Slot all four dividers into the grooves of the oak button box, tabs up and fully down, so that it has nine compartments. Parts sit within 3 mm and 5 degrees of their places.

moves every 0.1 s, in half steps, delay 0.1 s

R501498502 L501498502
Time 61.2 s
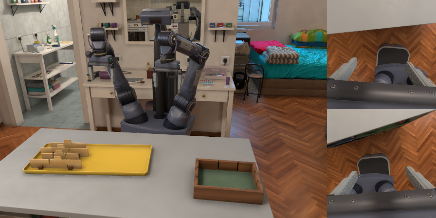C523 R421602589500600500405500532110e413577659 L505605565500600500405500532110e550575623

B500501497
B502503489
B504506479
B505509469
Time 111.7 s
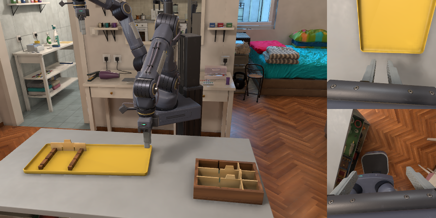C523 R390547635500600500465500594110e439522686 L481636481500600500512500599024e504530539

L398498538
L396498537
L399498535500498500500
L397498536
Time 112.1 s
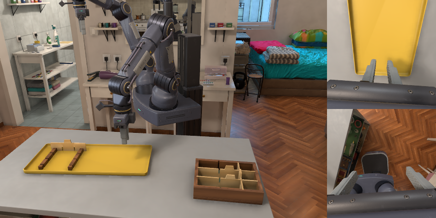C523 R390547635500600500465500594110e439522686 L458636489501600500511500599024e497531538

L399498535501498502500
L399498535
L398498538
L397498536498498501500
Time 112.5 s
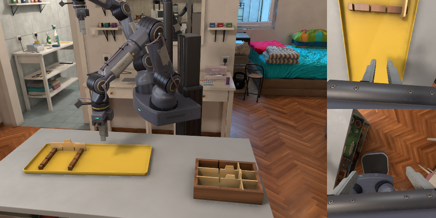C523 R390547635500600500465500594110e439522687 L436636496501600501509499600024e487534536

L396498537
L396498537
L399500535500498500500
L405504533
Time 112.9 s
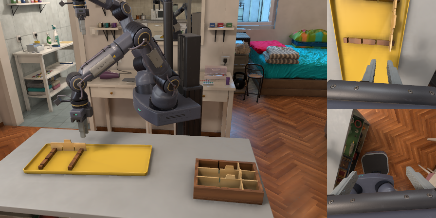C523 R390547635500600500465500594110e439522687 L413636504501600500508500600024e473539537

L419508529
L443516522
L468520513499498503500
L487514506
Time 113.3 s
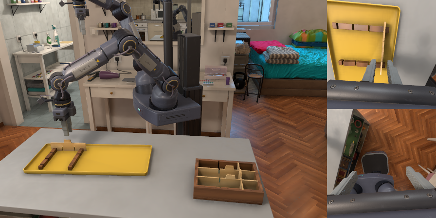C523 R390547635500600500465500594110e439522687 L395638510501600500507500600024e460546538

L498502501
L502498499500500500500
hold
L501500502
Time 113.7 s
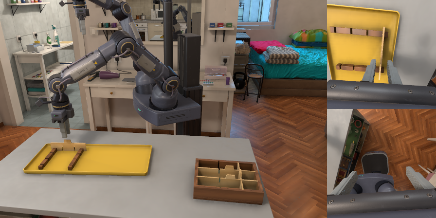C523 R390547635500600500465500594110e439522687 L393640511500600500506500600024e459547538

hold
hold
hold
L504498502
hold
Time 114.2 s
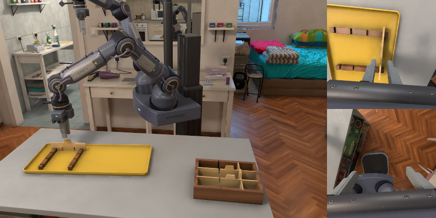C523 R390547635500600500465500594110e439522687 L393640511500600500506500600024e458548538

hold
hold
L502512499
L502526499
L503540501
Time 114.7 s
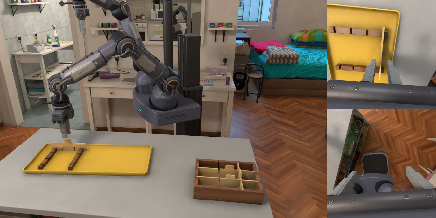C523 R390547635500600500465500594110e439522687 L393641511500600500506500600024e458548538

L502546503
L501542502
L503530501
L503514501
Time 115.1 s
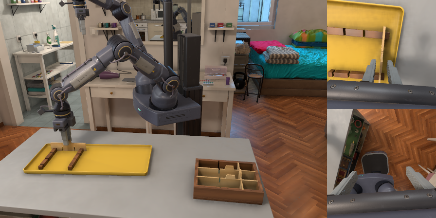C523 R390547635500600500465500594110e439522687 L393651511500600500506500600024e456552537

L501504502
hold
hold
L501498502500500500476
hold
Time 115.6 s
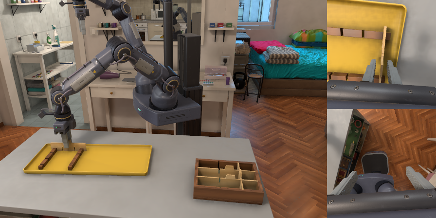C523 R390547635500600500465500594110e439522687 L393653511500600500506500600024e455553536

hold
hold
hold
hold
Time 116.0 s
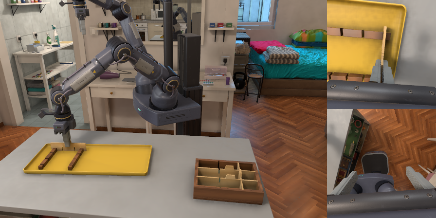C523 R390547635500600500465500594110e439522687 L393653511500600500506500600003e455553536

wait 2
L501476502
L503452501
L507428500
L517416497500498500500
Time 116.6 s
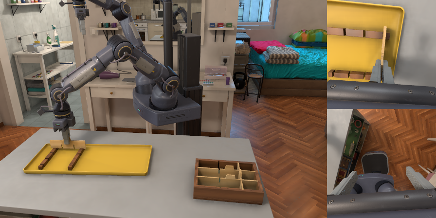C523 R390547635500600500465500594110e439522687 L393648511500600500506500600003e456550537

L544424484500492500500
L576442471500486500500
L597462463500478500500
L601480465500474500500
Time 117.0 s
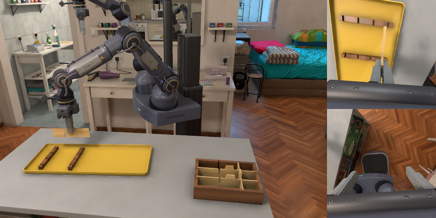C523 R390547635500600500465500594110e439522687 L403633507500600500500500600003e467541538

L604490463502472499500
L602496462502474499500
L602498462499474498500
L604498463499472498500
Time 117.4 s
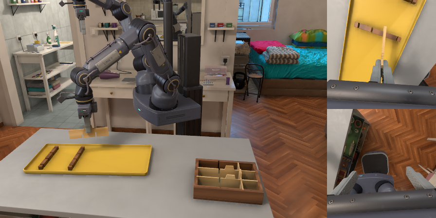C523 R390547635500600500465500594110e439522687 L424630498500600500481499598003e481534538

L603498464500474500500
L603498461500474500500
L603498461500472500500
L602498462500472500500
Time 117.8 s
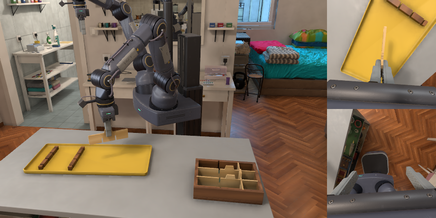C523 R390547635500600500465500594110e439522687 L447630490500600500461500592003e491531539

L604498463499474498500
L603498464499474498500
L602498462500474500500
L603498461500472500500
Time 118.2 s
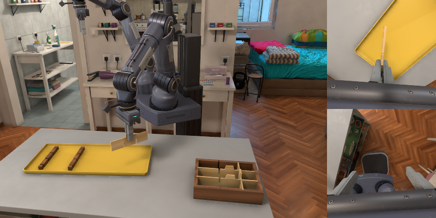C523 R390547635500600500465500594110e439522687 L469630481500600500443500582003e499529540

L604498463500472500500
L601498465500474500500
L603498464499474498500
L603498461499472498500
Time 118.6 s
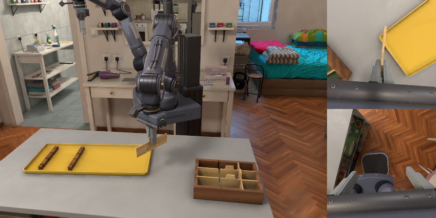C523 R390547635500600500465500594110e439522686 L491630472500600501428499569003e503530538

L603498461500472500500
L603498464498474501500
L601498465497474499500
L603498464499472498500
